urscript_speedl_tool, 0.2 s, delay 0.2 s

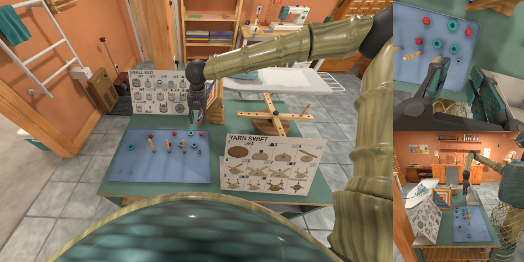R 6 506 504, 2 100 0, 100 -2 -9, 40. Base. Head 3 50. Camera 1564, 0 77 64, 100 0 0

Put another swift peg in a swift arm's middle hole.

speedl(in_tool([-0.037, -0.118, 0.167, 0.00, 0.00, -0.05]), a=5)
rq_move(163)
set_base([0.000, 0.000, 0.00])
set_head([0.00, 0.00])
